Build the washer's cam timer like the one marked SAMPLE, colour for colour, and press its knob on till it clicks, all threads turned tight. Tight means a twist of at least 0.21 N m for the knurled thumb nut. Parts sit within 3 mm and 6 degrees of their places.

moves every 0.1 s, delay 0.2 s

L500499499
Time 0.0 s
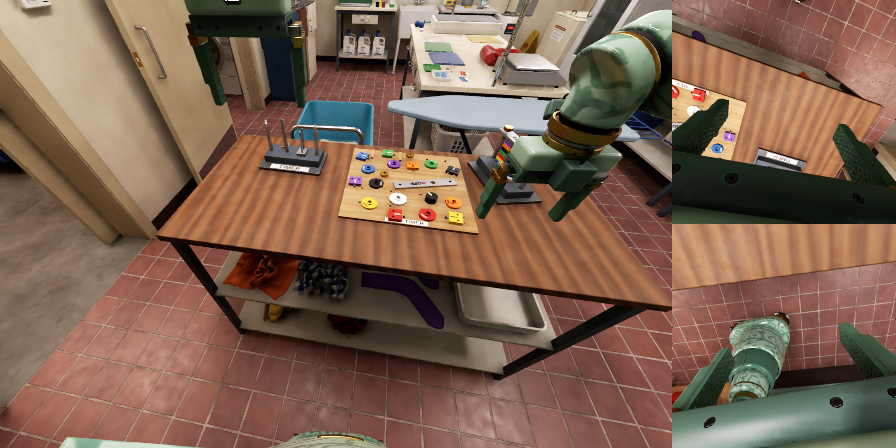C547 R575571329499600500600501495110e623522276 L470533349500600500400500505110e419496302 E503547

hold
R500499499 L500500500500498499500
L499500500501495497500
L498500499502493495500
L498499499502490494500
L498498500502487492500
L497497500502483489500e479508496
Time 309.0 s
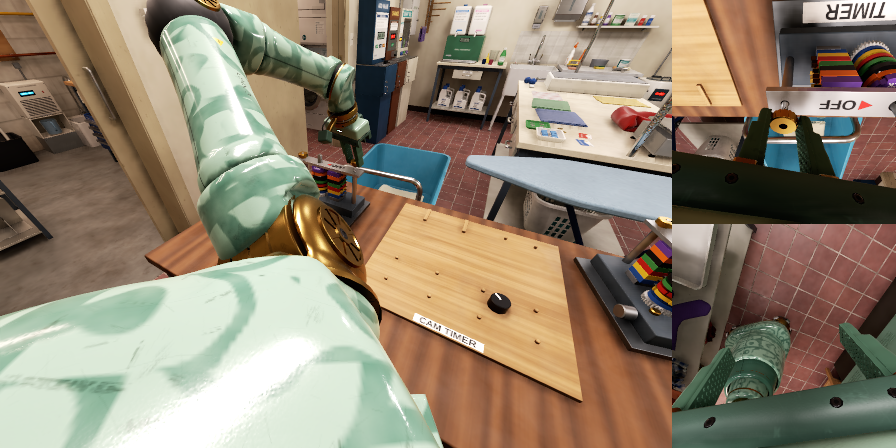C538 R598573172500600501512501401110e557525113 L511569415525594524431500572027e455497348 E583538

L503492504498500502500
hold
L500499500
hold
hold
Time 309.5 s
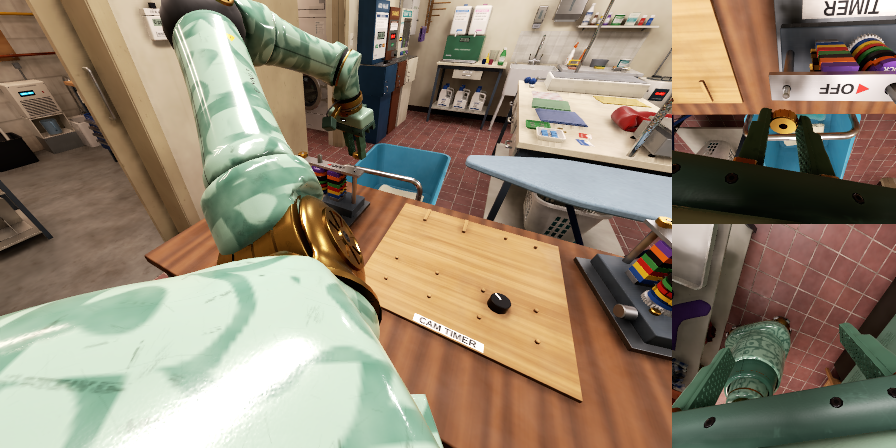C538 R598573172500600501512501401110e557525113 L513564417522595521431500572027e459495349 E583538

L499501499501500499500
L498502498502500498500
L497503497503500498500
L497503497503500497500
L498503497
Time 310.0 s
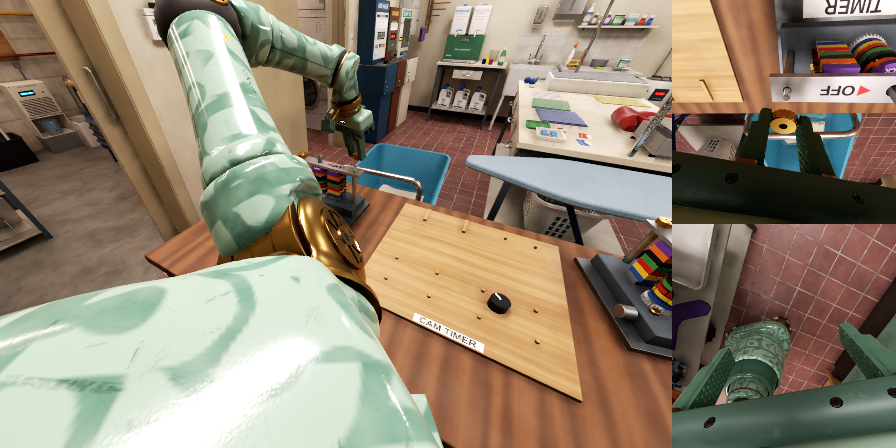C538 R598573172499600501512501401110e557525113 L512565416523595523431500572027e457496349 E583538

L498504498501500498500
L499505499502500499500
L499505498502500499500
L498505498501500499500
L499504499
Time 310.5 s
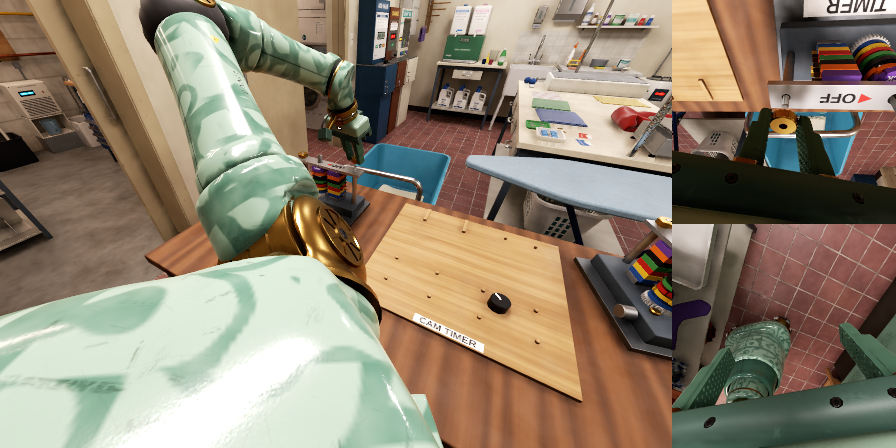C538 R598573172500600501512501401110e558525113 L512568415526593526431499572027e454496347 E583538

L500505499
L500506499
L499506500
L499505500
L500505500
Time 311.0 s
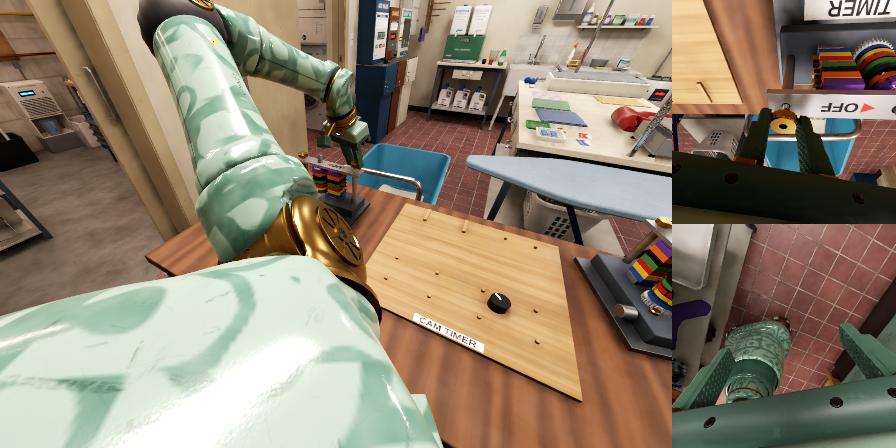C538 R598573172500600501512501401110e557525113 L511571415527592527431499572027e453497347 E583538

L500505500
hold
L500499500
hold
hold
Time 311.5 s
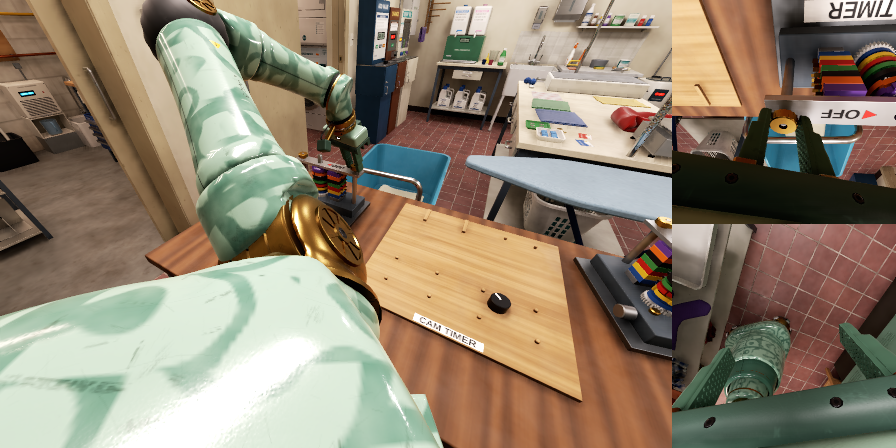C538 R598573172500600501512501401110e558525113 L511572415527592527431500572027e454498348 E583538

hold
hold
hold
L500499500500500499510
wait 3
L500500500500500501500
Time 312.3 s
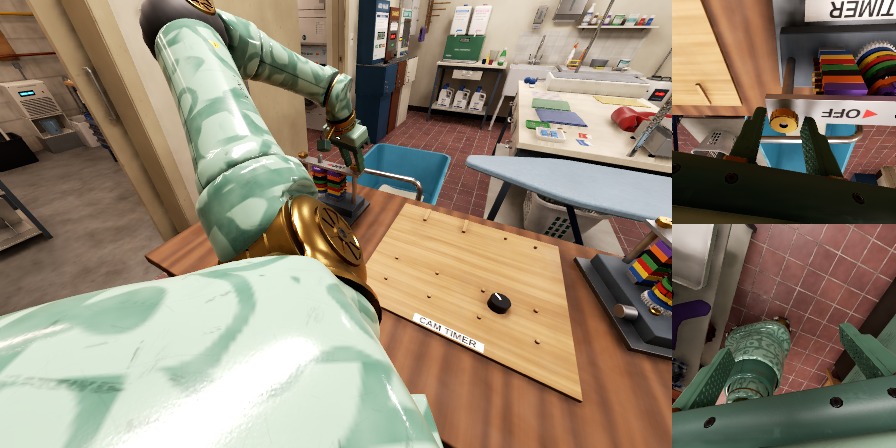C538 R598573172500600501512501401110e557525113 L511572415528592527431500572037e453498348 E583538

L500501500498500503500
L500501500495500505500
L500501500492500509500
L499501500489500512500
L500501500487500514500
L500501500488500513500
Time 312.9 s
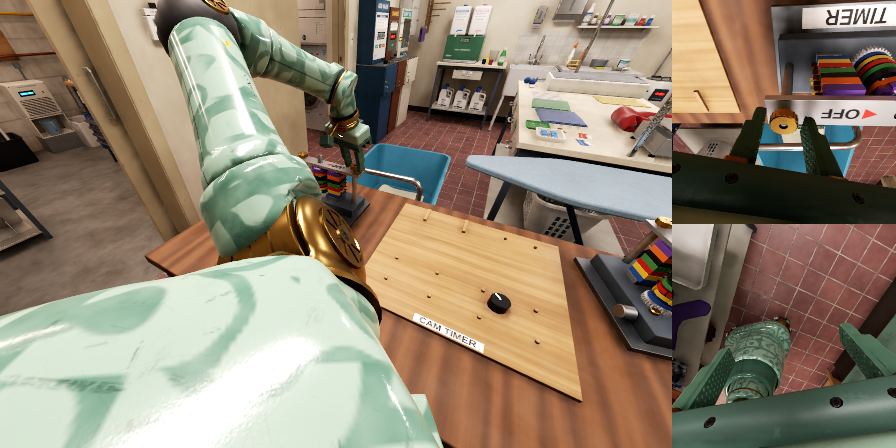C538 R598573172500600501512501401110e558525113 L511573415521596521431499572037e458497350 E583538

L500500500491500509500
L500500499494500506500
L499500499
hold
L499499500500500500463
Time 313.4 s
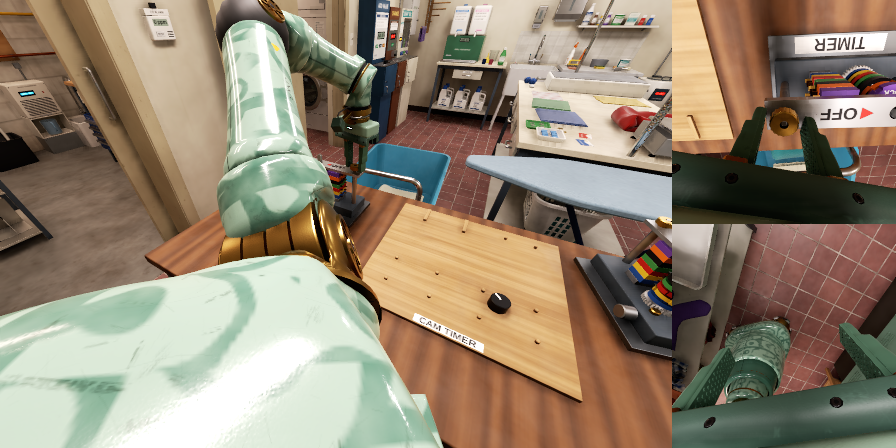C538 R598573172500600500512501401110e557525113 L512573415502600502431500572037e472498356 E583538

hold
hold
hold
hold
hold
L500500500500505500500
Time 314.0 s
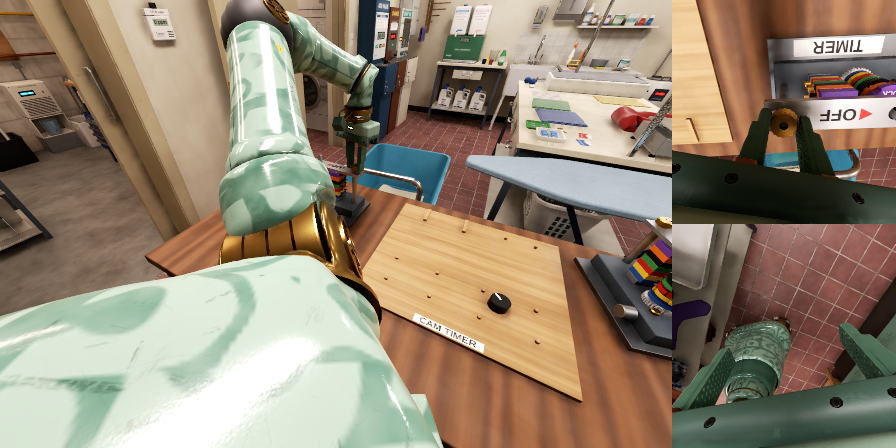C538 R598573172500600501512501401110e557525113 L512573415501600501431500572027e473498357 E583538

L500500500500525500500
L500501500501545500500
L500502500501555500500
L500502500501557501500
L501502500501557501500
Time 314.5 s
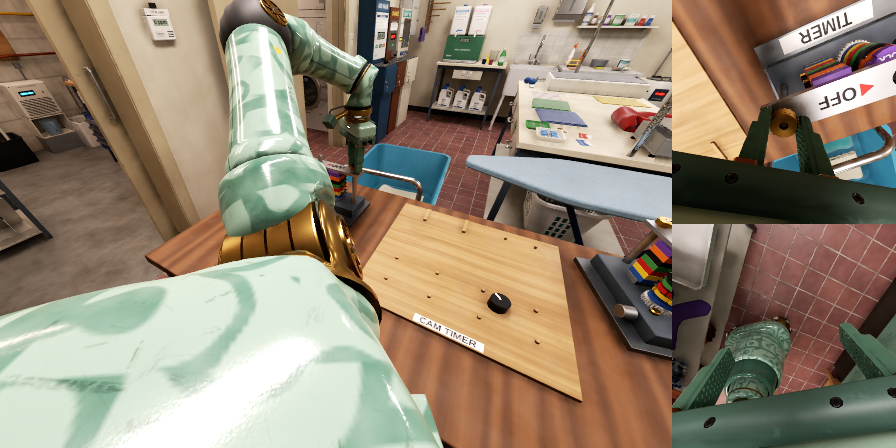C538 R598573172500600501512501401110e558525113 L512573415501600501468499595027e472499357 E583538

L501502500501558501500
L501502499501558500500
L500501499501557500500
L500501499500557500500
L500501499500557500500
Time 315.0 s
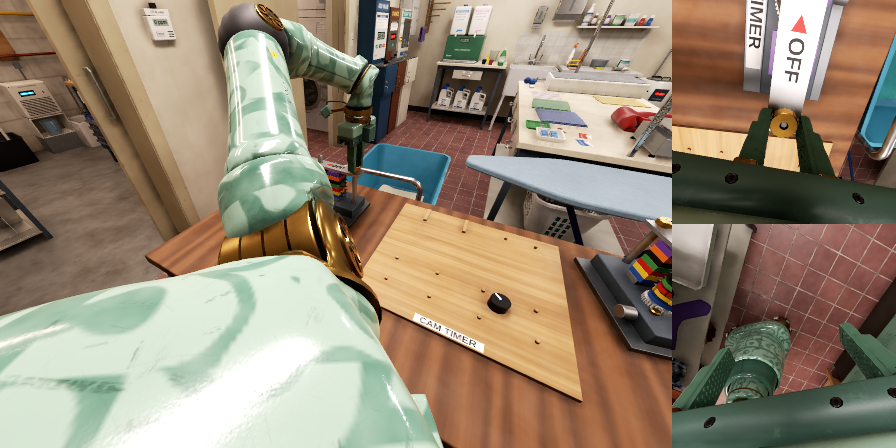C538 R598573172500600501512501401110e558525113 L512573415501600501566498575027e471501357 E583538

L501501499501557500500
L501501499501557500500
L500502499500557500500
L500502499500558501500
L500501499500558501500
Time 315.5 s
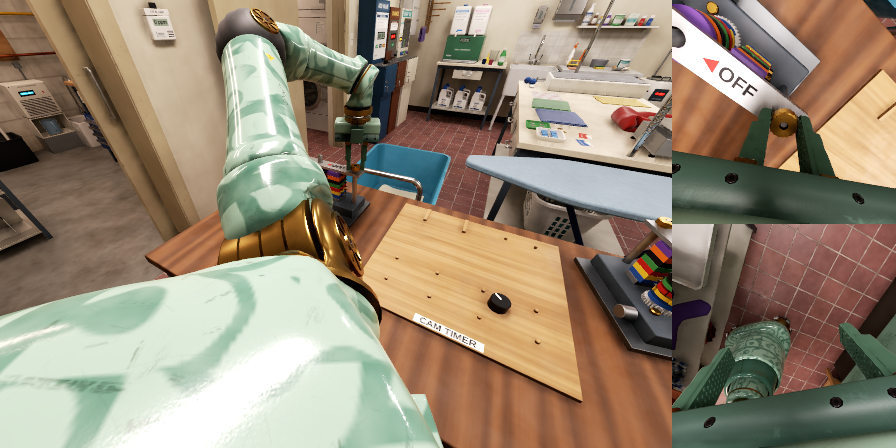C538 R598573172500600501512501401110e558525113 L512573415501600502598499483027e470502358 E583538

L500501499500557501500
L500502499501557500500
L500501499501557500500
L500501499501557501500
L500501499501557501500
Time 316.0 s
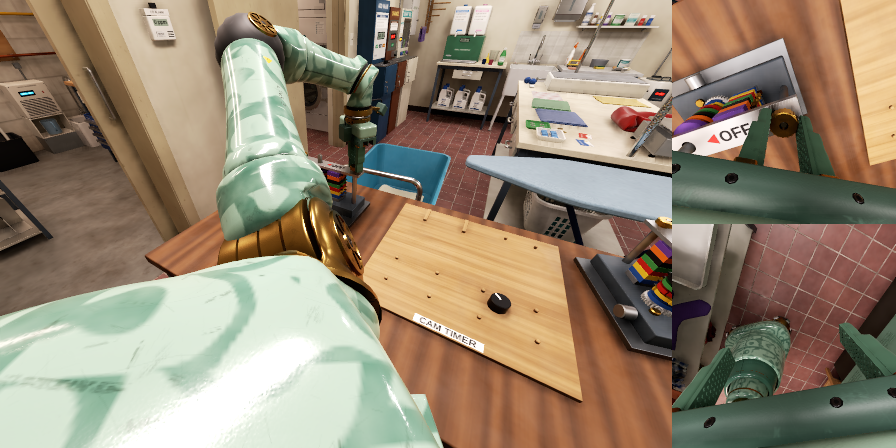C538 R598573172500600501512501401110e558525113 L512573415501600502535501406027e469503358 E583538

L500501499501557501500
L500501500500557501500
L500501500500558500500
L500501500501558500500
L500501500501557500500
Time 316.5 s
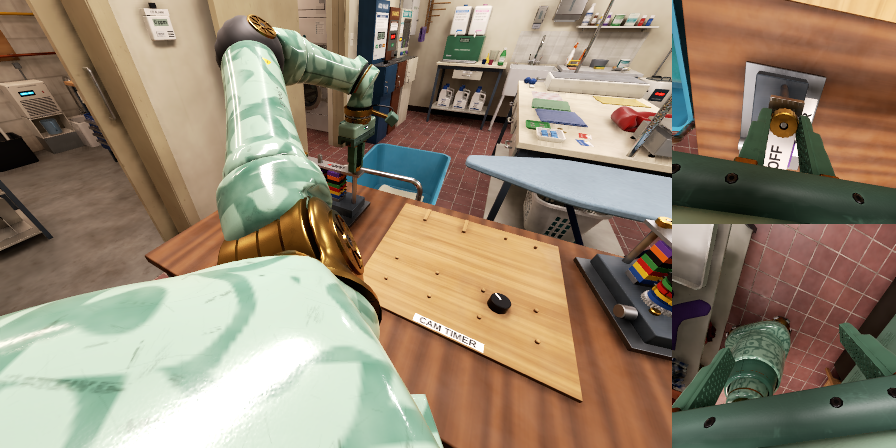C538 R598573172500600501512501401110e558525113 L512573415501600501437501422027e469504358 E583538

L500501500500551500500
L500501500500532500500
L500501500500512500500
hold
hold
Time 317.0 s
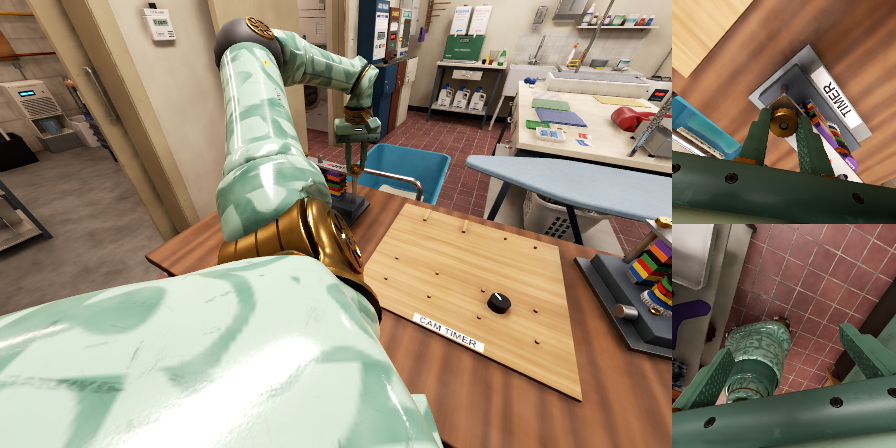C538 R598573172500600501512501401110e558525113 L512573415501600501400501491027e468504359 E583538

L500501500500500500510
hold
hold
hold
L500500500500494500500
L500500500500472500500
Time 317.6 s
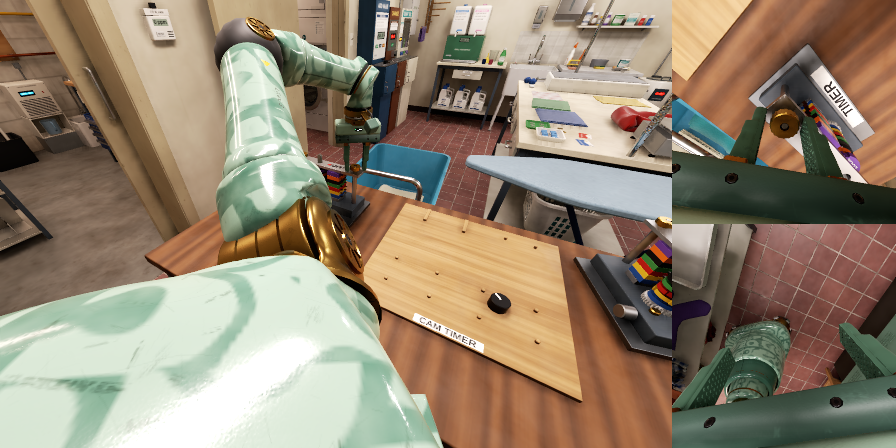C538 R598573172499600501512501401110e557525113 L512574415501600501400501492037e468504358 E583538

L500500500500451500500
L499499499500441500500e499499499
L499499500500439499500
L499499500500439499500
L500499500500438499500
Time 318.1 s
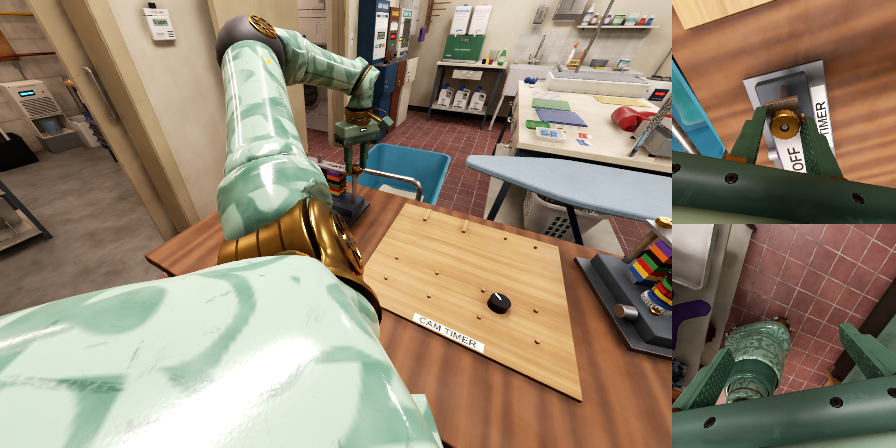C538 R598573172500600501512501401110e557525113 L512574415500600501422501438037e468504358 E583538

L500499500500438500500
L499500500499439500500
L499500500500439499500
L500500500500439499500
L500499500500438499500e501498500
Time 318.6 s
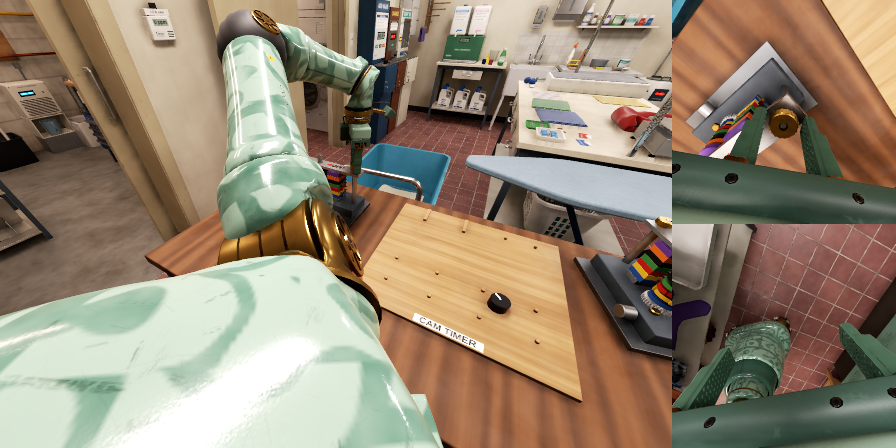C538 R598573172500600501512501401110e557525113 L512574415500600501521501402037e470502358 E583538

L500499500499438500500
L499500500499439500500
L499500500500439500500
L500500499500439500500
L500499499500439499500
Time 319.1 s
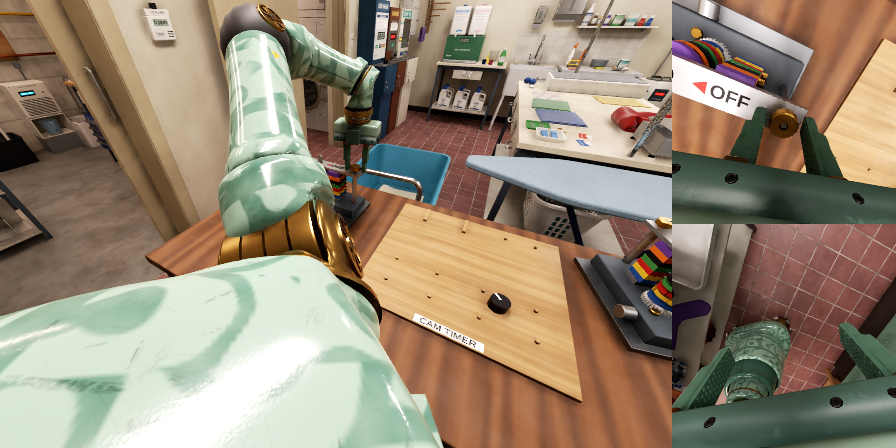C538 R598574172500600501512501401110e558525113 L512574415501600501597500476037e471501358 E583538

L499499500500439499500
L499500500500438499500e504496498
L500500500499439500500
L500499500499439500500
L499499500500438499500
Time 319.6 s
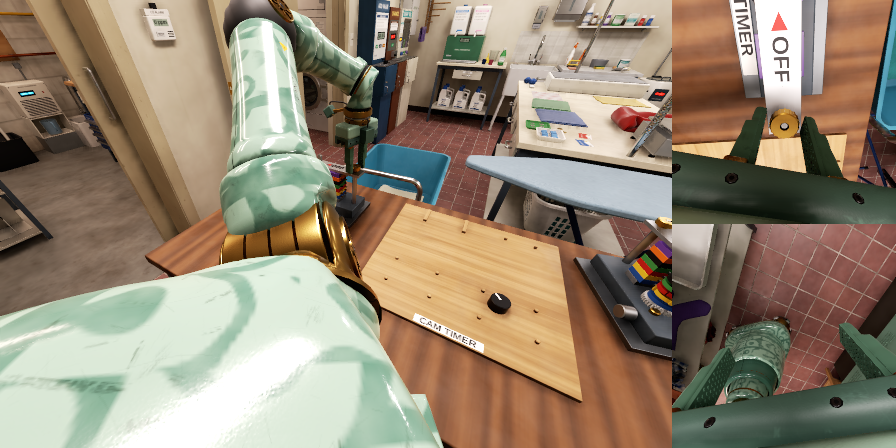C538 R598573172500600501512501401110e558525113 L512574415501600502565498576037e474497356 E583538

L499500499500444499463
L499499499500466500500
L500499500499488500500
hold
L500499500500506500500
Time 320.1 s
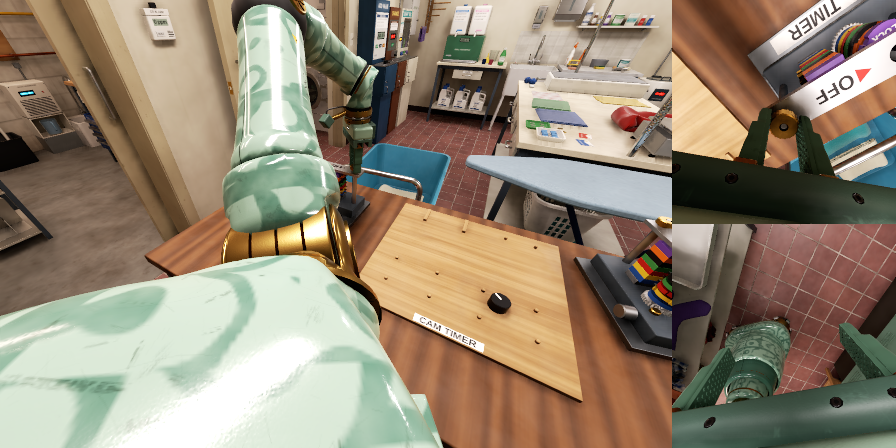C538 R598573172500600501512501401110e557525113 L512574415501600502475498597027e478494355 E583538

L500499500500527500500e492505502
L500499500500549500500
L500499500501559500500
L500499500501561500500
L500499499501561500500
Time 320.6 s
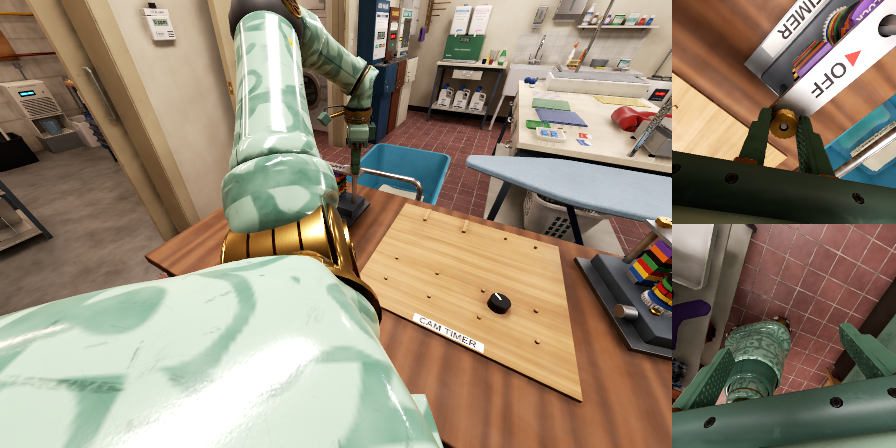C538 R598573172499600501512501401110e557525113 L512574415501600501509499600027e476496356 E583538

L500499499501562500500
L500499499501562500500
L500499499501561500500
L500499499501561500500
L500499499501561500500
